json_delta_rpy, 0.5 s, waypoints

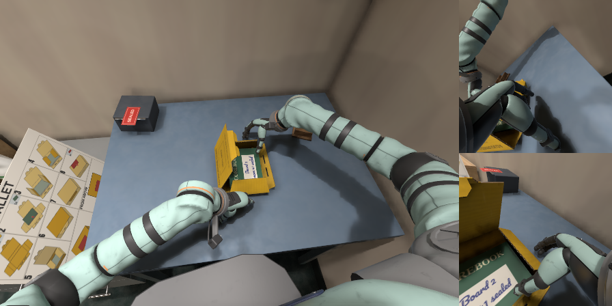R 509 -237 813, -24 40 -89, 97 16 -19, 70, tips 13 -2 105, 18 81 105, 4 81 105. L 303 -122 802, 1 -5 -100, -25 97 -5, 61, tips 13 11 103, 13 -89 104, 5 -37 62. Base. Head -17 50. Camera 114 -24 1389, 54 -19 -82, -29 -96 3

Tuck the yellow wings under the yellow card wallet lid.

{"right": {"position": {"x": -17.7, "y": 6.8, "z": -4.9}, "grip": 0.88, "thumb": {"thumb_x": 0.2, "thumb_y": -0.2, "thumb_z": 0.2}, "index": {"index_x": 0.0, "index_y": 0.2, "index_z": -0.5}, "middle": {"middle_x": 0.0, "middle_y": -0.1, "middle_z": 0.0}}, "left": {"position": {"x": 20.6, "y": -6.8, "z": -1.5}, "grip": 0.75, "thumb": {"thumb_x": 0.6, "thumb_y": -0.5, "thumb_z": 0.4}, "index": {"index_x": 0.0, "index_y": 0.7, "index_z": 0.4}, "middle": {"middle_x": -0.2, "middle_y": 0.1, "middle_z": -0.1}}, "head": {"pan": 0.1, "tilt": -0.1}}
